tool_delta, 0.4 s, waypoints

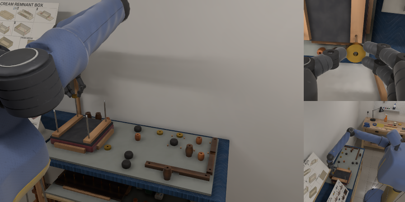R -440 569 1342, 4 100 -1, -95 4 32, 28, tips 0 -25 175, 15 25 177, -15 25 177. Base. Camera 801, 0 41 91, 100 -1 0

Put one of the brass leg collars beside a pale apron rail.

R501501508499500500485t500509497i500493498m500492498 B500500500
